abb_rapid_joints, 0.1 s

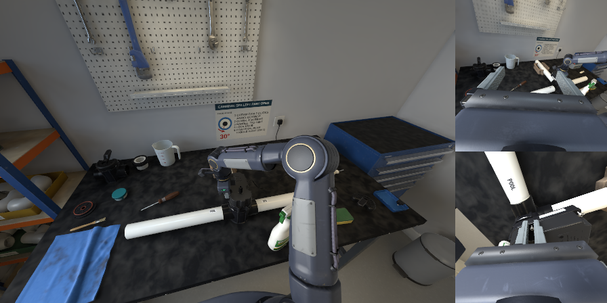R joints -10 40 11 89 -37 65 143, 501 -121 154, 2 -13 -99, 97 -24 5, 11. L joints 21 -34 -27 107 51 78 97, 282 364 503, 86 -47 -18, -46 -88 11, 110. Torso joints 576. Base. Camera 55 -19 744, 78 -18 -60, -23 -97 0
T_ROB_R: MoveAbsJ [-10.4,40.1,10.6,89.2,-36.7,65.4,143.0], vmax, fine, tool0;
T_ROB_R: g_MoveTo 11.2;
T_ROB_L: MoveAbsJ [21.5,-33.8,-26.6,107.1,51.3,77.7,96.7], vmax, fine, tool0;
T_ROB_L: g_MoveTo 110.0;
Set_torso [575.7];
Set_base [0.0,0.0,0.0];

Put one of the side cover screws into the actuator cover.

T_ROB_R: MoveAbsJ [-10.6,40.1,10.6,88.8,-36.7,65.6,143.0], vmax, fine, tool0;
T_ROB_R: g_MoveTo 22.8;
Set_base [0.1,0.0,0.0];
